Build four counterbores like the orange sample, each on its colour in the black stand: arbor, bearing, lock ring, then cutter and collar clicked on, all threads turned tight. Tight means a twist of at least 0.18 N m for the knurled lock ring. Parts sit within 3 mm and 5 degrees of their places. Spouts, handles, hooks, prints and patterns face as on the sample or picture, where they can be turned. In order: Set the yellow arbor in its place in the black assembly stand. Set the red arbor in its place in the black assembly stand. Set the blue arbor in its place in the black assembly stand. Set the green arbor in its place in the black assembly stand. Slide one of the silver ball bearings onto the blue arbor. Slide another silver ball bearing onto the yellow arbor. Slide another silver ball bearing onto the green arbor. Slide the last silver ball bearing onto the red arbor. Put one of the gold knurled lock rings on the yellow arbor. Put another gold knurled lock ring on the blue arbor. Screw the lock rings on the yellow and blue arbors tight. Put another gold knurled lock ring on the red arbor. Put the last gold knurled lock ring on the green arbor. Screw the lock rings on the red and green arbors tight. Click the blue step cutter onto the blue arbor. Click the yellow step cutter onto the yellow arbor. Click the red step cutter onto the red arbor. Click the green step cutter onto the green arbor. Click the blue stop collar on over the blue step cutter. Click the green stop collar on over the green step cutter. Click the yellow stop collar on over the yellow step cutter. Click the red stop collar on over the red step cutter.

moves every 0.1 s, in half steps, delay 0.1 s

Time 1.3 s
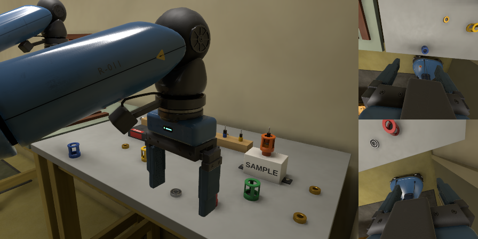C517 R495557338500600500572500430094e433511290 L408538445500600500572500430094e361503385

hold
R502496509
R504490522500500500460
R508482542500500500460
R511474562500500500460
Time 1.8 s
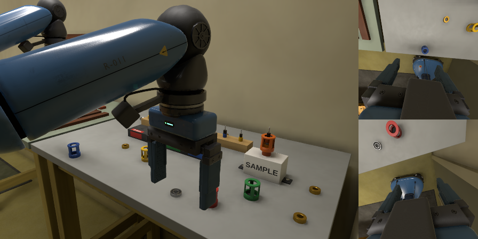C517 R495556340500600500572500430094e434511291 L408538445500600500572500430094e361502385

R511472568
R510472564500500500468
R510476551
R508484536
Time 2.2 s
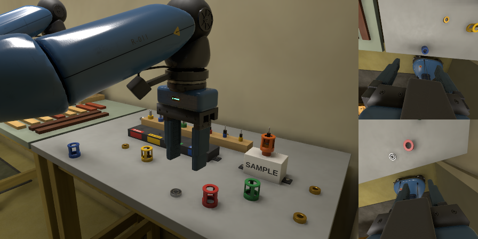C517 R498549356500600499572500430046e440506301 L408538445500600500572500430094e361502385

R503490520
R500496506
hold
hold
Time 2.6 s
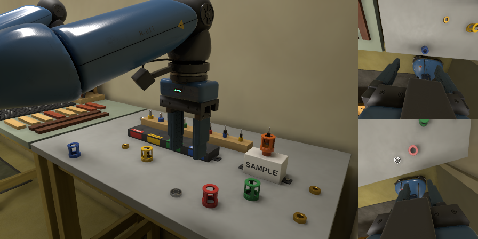C517 R499548359500600500572500430046e443503305 L408538445500600500572500430094e361502385

hold
hold
B503500500
B506500501
B508500501
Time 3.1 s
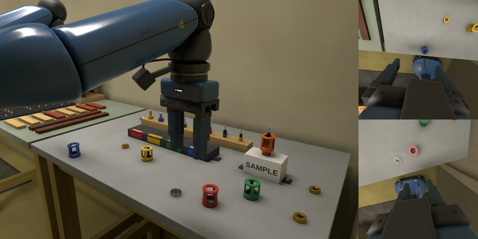C517 R499548360500600500572500430046e443503305 L408538445500600500572500430094e361502385

B510500501
B513500502
B516500502
B518500502
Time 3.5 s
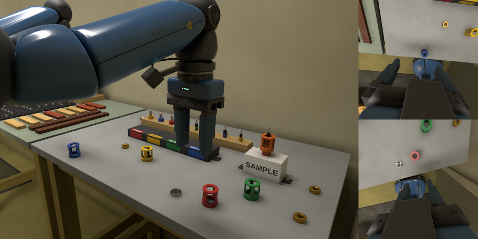C517 R502548363500600500572500431046e446503308 L410538449500600500572500431094e364503388

B520501502
B522501503
B524500503
B525500503
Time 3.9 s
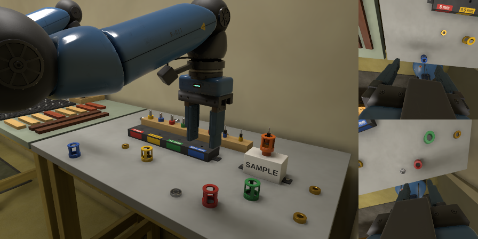C517 R508548372500600500573500431046e452503316 L416538457500600500573500431094e369502395

B527500504
B528501504
B530500504
B531500504
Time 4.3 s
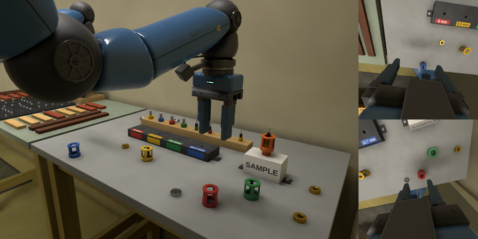C517 R516548383500600500574500432046e460503325 L423538466500600500574500432094e376502404

B532500504
B533501504
B533501504
B533501504
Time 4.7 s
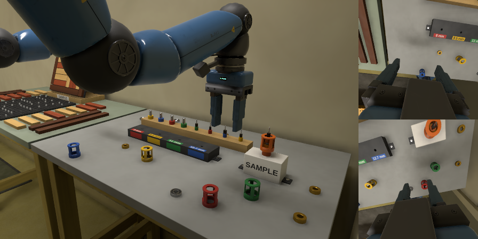C517 R525548396500600500574500433046e469503337 L430538478500600500574500433094e385502414

B534500504
R498498499 B534500504
B533500504
B532501504
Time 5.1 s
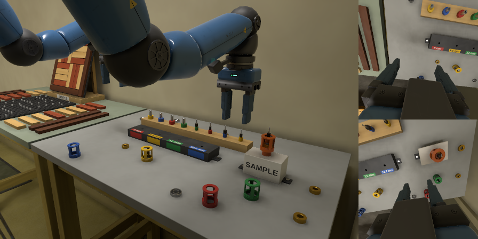C517 R534548409500600500575500434046e479503350 L438538490500600500575500434094e394502426

B532501504
B532500504
B531500504
B529501504
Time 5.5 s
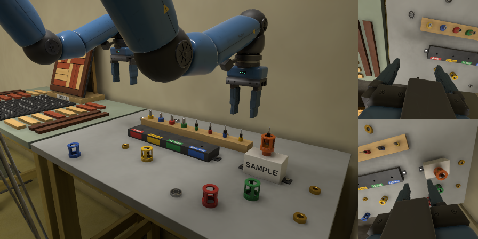C517 R542548422500600500576500435046e488503362 L446538501500600500576500435094e402502437

B527501504
B526500503
B524500503
B522500503
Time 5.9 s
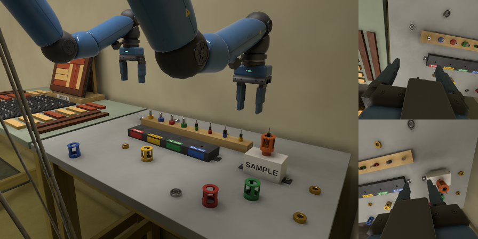C517 R549548433500600500577500436046e496503372 L452538511500600500577500436094e409502446

B520500503
B518500502
B516500502
B514500501
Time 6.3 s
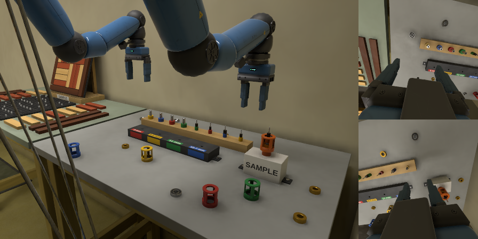C517 R554548440500600500577500437046e502503380 L456538518500600500577500437094e414502453

B511500501
B508500501
B506500501
hold
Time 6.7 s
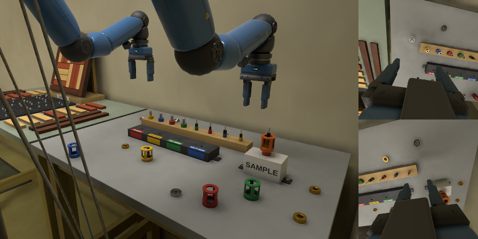C517 R557548444500600500577500437046e505503385 L459538522500600500578500437094e417502457

hold
hold
hold
hold
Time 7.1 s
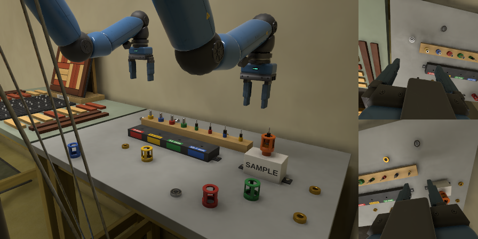C517 R557548445500600500577500437046e505503385 L458538522500600500578500437094e417502458

hold
hold
R500508500e500508500 L500508500e500508500
R500522500e500524500 L500522500e500524500
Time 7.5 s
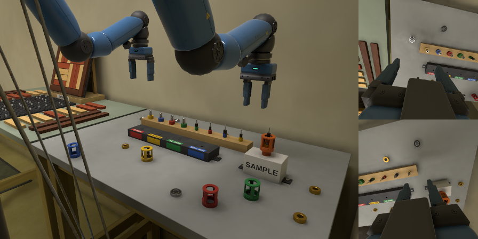C517 R557548445500600500577500437046e505503385 L459538522500600500578500437094e417502458

R498538499e500538500 L498538499e500538500
R500544500e500542500 L500544500e500542500
R500544500e500542500 L500544500e500542500
R500538500e500540500 L500538500e500540500
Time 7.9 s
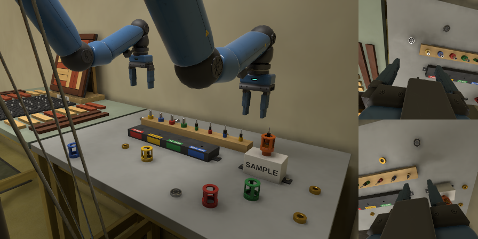C517 R557557445500600500578500437046e505510385 L458547522500600500578500437094e417510458

R500524500e500530500 L500524500e502530501
hold
hold
L499498498
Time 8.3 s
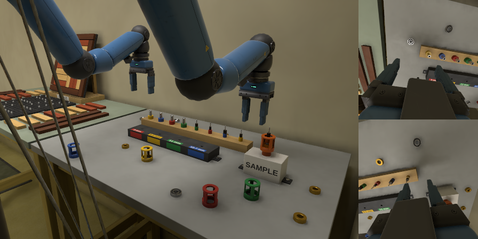C517 R557561445500600500577500437046e505517385 L459551522500600500578500437094e417516458

hold
hold
R509504490 L511508493
R520506481 L523518486502500499460
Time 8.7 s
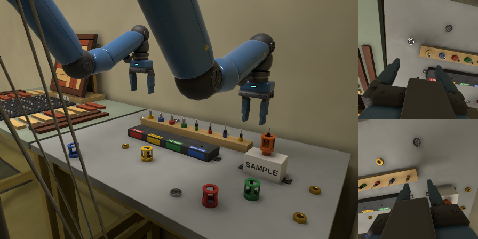C517 R557561444500600500578500437046e505516385 L459551522500600500578500437094e417516458

R531510474 L533532479500500500460
R536512469 L537546473498500501460
R529510473 L529556479
R520506481 L516558488501500498464
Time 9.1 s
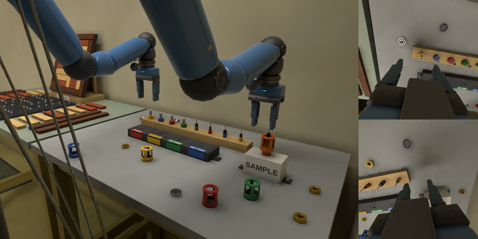C517 R564563438500600500577500437046e508516383 L466560517500600500577500437071e419516455

R509504492 L506546495
R502500499 L501532498
L498516499500500500500
hold
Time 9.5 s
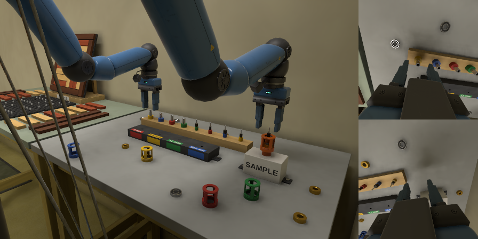C517 R566564437500600500578500437046e509516382 L467569516500600500578500437043e419517453

hold
hold
hold
hold
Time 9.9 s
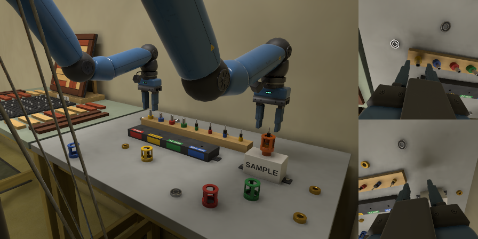C517 R566564437500600500577500437046e509516382 L467569516500600500578500437042e419517453

L500516500
L500530500
L500532500
L500528500
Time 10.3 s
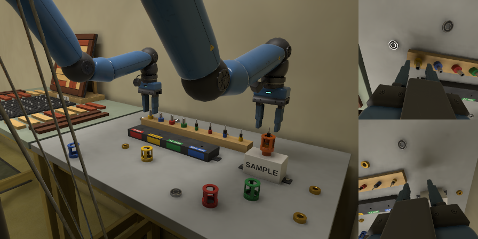C517 R566564437500600500577500437046e509516382 L467574516500600500578500437042e419518453

L500522500
L500516500
L500510500
L500506500
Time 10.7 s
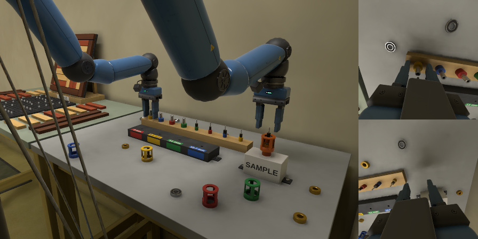C517 R566564437500600500577500437046e509516382 L467578516500600500578500437042e419518453

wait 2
L500500500500500500460
L500500500500500500460
L500498500500500500460
hold
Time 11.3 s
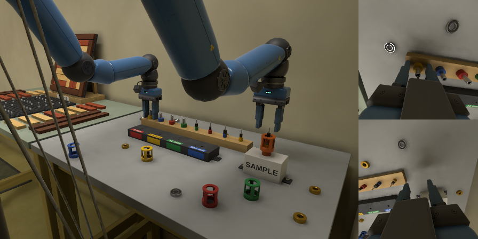C517 R566564437500600500577500437046e509516382 L468579517500600500578500437042e419517453

L500500500500500500467
hold
L498498499
L498484499
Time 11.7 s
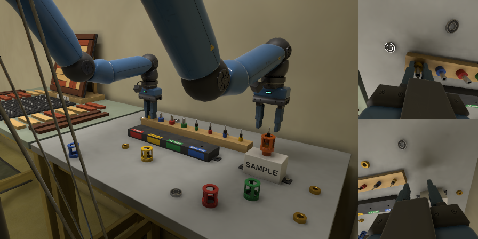C517 R566564437500600500577500437046e509516382 L468579517500600500578500437023e419517453

L500466500
L502446494
L505434485
L509442461
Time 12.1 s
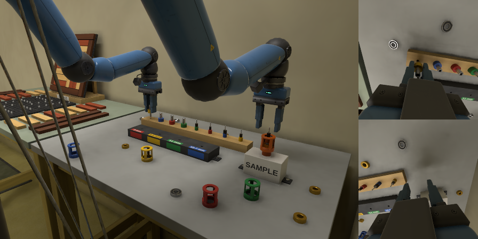C517 R566564437500600500577500437046e509516382 L468570516500600500578500437023e418518453

L514460437
L521482416
L524496405
L525506403500500500500
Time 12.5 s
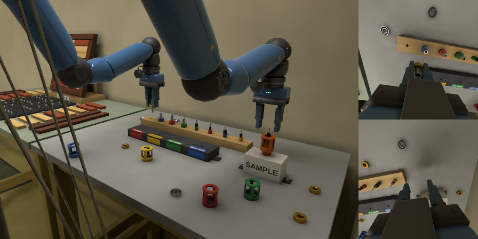C517 R566564437500600500577500437046e509516382 L472563501500600500578500437023e418521446

L525510403
L523510402
L523512407
L519518420
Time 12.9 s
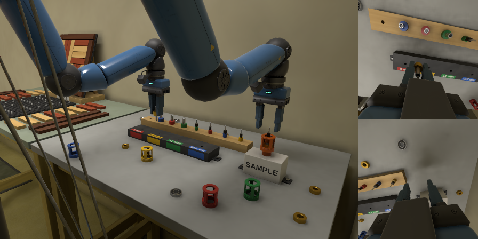C517 R566564437500600500577500437046e509516382 L477565479500600501578500437023e414525435

L514526437
L508530465
L504526487
L501516496
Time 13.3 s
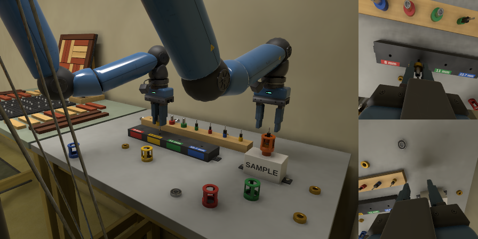C517 R566564437500600500577500437046e509516382 L480570468500600500578500437023e412527429

hold
hold
L500498500
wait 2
L500500500
L500502500
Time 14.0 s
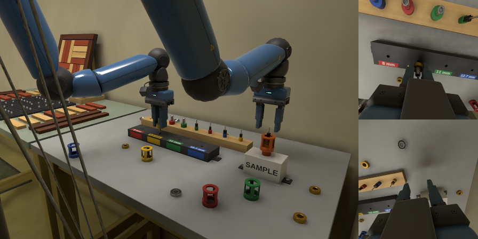C517 R566564437500600500577500437046e509516382 L480572467500600500578500437023e411527429

L500506500
L500508500
L500508500
L500506500
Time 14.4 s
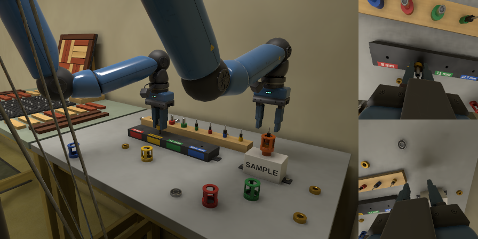C517 R566564437500600500577500437046e509516382 L480573468500600500578500437023e411527429

hold
hold
hold
L500508500
L501518498
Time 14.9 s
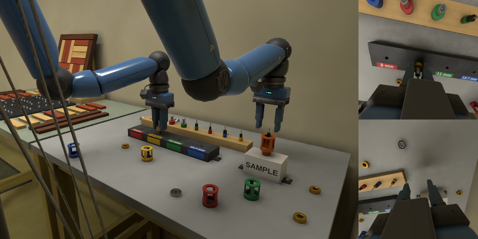C517 R566564437500600500577500437046e509516382 L480574468500600500578500437023e411527429

L498518499
L498512499
L500508500
L500504500500500500519
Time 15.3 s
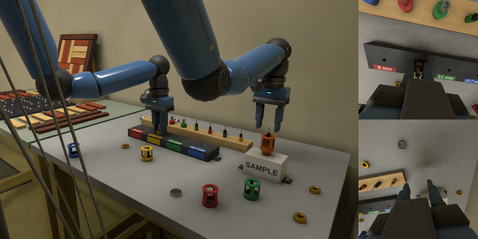C517 R566564437500600500577500437046e509516382 L480578467500600500578500437023e411527428

hold
hold
hold
hold
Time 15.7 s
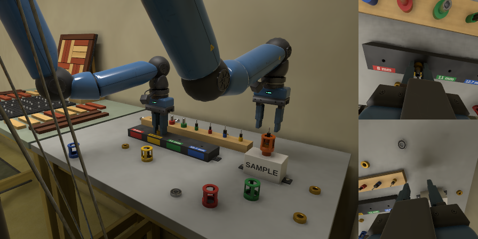C517 R566564437500600500577500437046e509516382 L480578468500600500578500437030e411527428

hold
hold
L500488500
L501474502
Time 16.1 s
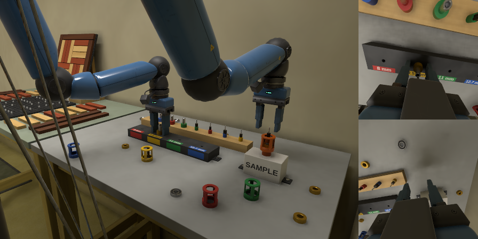C517 R566564437500600500577500437046e509516382 L480578468500600500578500437042e411527428

L508468517
L513472535
L520476558
L526480574
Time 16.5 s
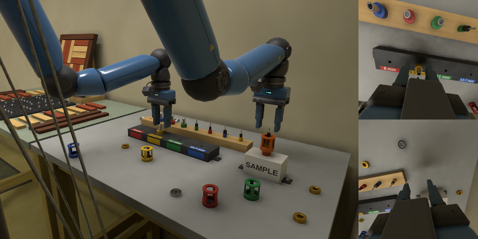C517 R566564437500600500577500437046e509516382 L482572473500600500578500437042e414526431

L529480579
L527482579
L523486569
L519490556
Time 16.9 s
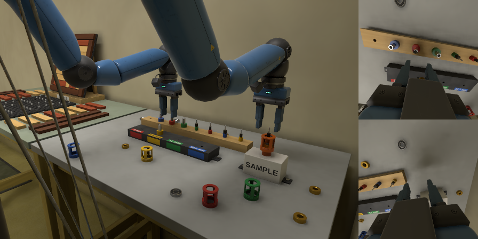C517 R566564437500600500577500437046e509516382 L488568489500600500578500437042e424520442

L513500535
L507510519
L502510507
hold
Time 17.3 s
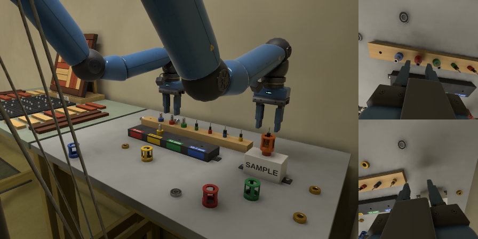C517 R566564437500600500577500437046e509516382 L491569498500600500578500437042e428516448

hold
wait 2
L502516501
L502530501
L500532500
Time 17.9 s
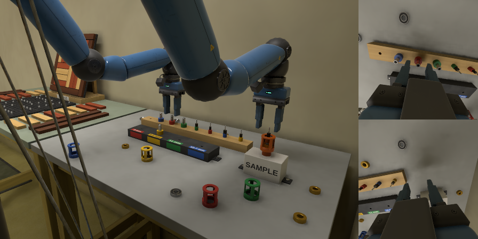C517 R566564437500600500577500437046e509516382 L491570498500600500578500437042e429516448

L498528499
L498522499
L501516498
L501510498
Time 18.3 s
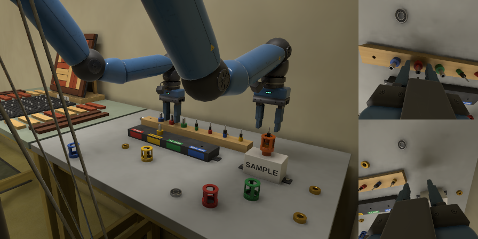C517 R566564437500600500577500437046e509516382 L491577498500600500578500437042e428516448

L500506500
hold
L500500500
L500500500500500500460
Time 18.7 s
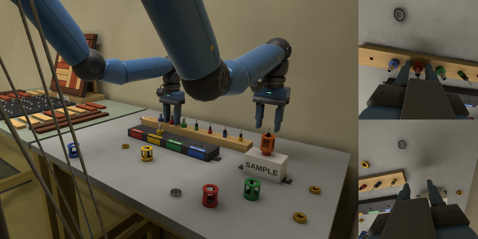C517 R566564437500600500577500437046e509516382 L491579498500600500578500437042e429516448

L500500500500500500460
L500498500500500500460
hold
L500500500500500500461
hold
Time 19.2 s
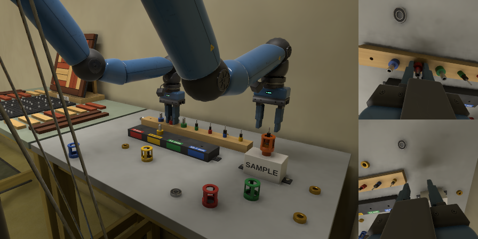C517 R566564437500600500577500437046e509516382 L491579498500600500578500437023e429516448

L498496499
L498482499
L498466499
L493450496
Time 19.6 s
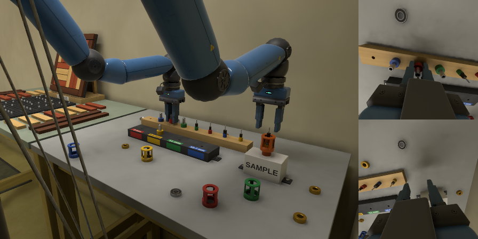C517 R566564437500600500577500437046e509516382 L491576498500600500578500437023e428516448

L483442489
L461456476
R498498499 L437478465
L419498455
